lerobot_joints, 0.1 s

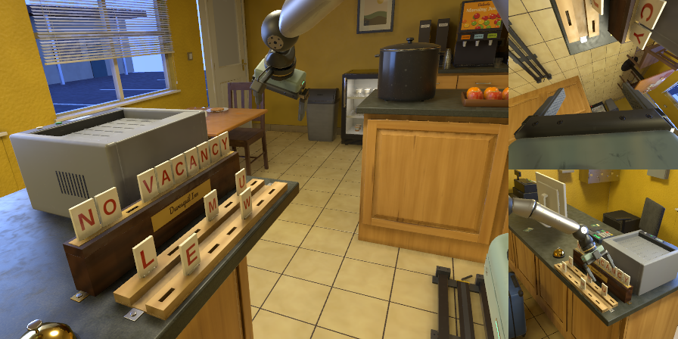R joints -5 23 -23 97 -30 39 101, 597 -235 241, 27 -55 -79, 95 1 32, 110. Torso joints 585. Base. Camera 253 573 405, 44 -83 -35, -89 -45 -7
{"j1.pos": -5.4, "j2.pos": 23.4, "j3.pos": -23.4, "j4.pos": 97.2, "j5.pos": -30.1, "j6.pos": 39.5, "j7.pos": 100.8, "grip.pos": 100, "t1.pos": 584.9, "forward.pos": 0.0, "left.pos": 0.0, "turn_left.pos": 0.0}

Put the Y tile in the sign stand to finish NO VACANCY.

{"j1.pos": -6.8, "j2.pos": 20.5, "j3.pos": -25.1, "j4.pos": 102.4, "j5.pos": -32.3, "j6.pos": 36.3, "j7.pos": 103.6, "grip.pos": 100, "t1.pos": 585.0, "forward.pos": 0.0, "left.pos": -0.1, "turn_left.pos": 0.0}
